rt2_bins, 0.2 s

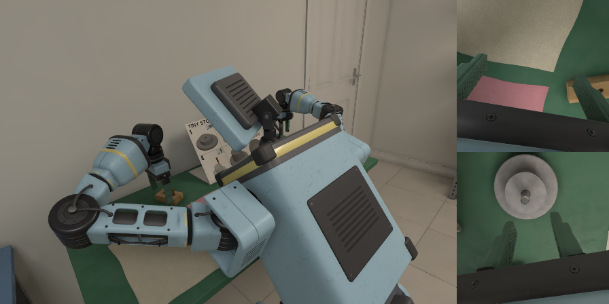R 561 -577 893, 0 -1 -100, 1 -100 1, 44. L 412 274 950, 0 0 -100, 100 -3 0, 110. Base. Camera -320 546 1395, 72 -57 -40, -65 -76 -9

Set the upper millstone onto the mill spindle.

0 94 120 130 129 128 128 132 128 128 128 128 128 128 0 128 128 128
